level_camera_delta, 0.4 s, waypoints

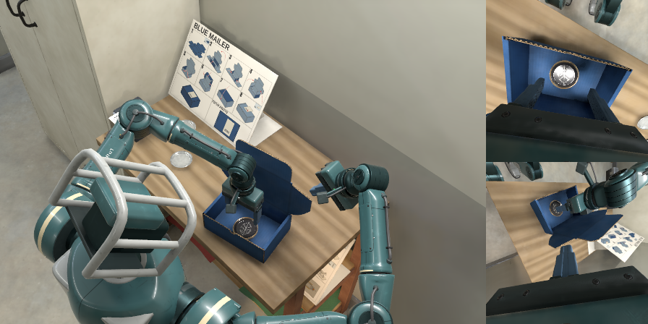R 184 1045 788, -45 78 44, -57 -63 53, 0. L 0 1246 858, 1 100 0, -83 1 56, 84. Base. Camera 1340, 0 76 65, 100 0 0

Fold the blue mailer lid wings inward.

R500500500500500500501 L447470530484480485442 B500500500
